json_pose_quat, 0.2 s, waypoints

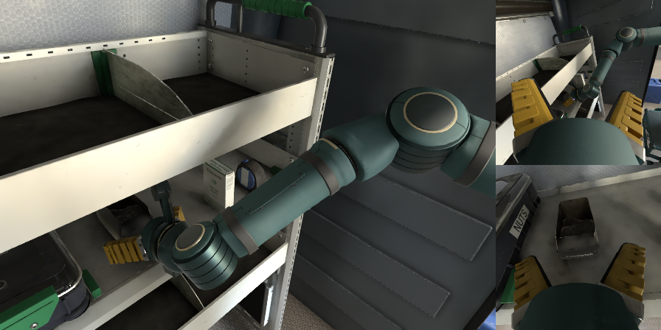R 727 141 844, 90 1 -44, 1 -100 0, 87. L 459 356 1139, 45 -89 -7, -82 -38 -42, 87. Camera 322 316 1261, 57 -62 -54, -71 -70 5
{"right": {"position": [0.727, 0.141, 0.844], "rotation": [0.002, -0.848, -0.005, -0.530], "gripper": 0.087}, "left": {"position": [0.459, 0.356, 1.139], "rotation": [0.224, 0.526, -0.508, 0.644], "gripper": 0.087}}

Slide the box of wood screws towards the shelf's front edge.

{"right": {"position": [0.761, 0.142, 0.842]}, "left": {"position": [0.458, 0.356, 1.139]}}
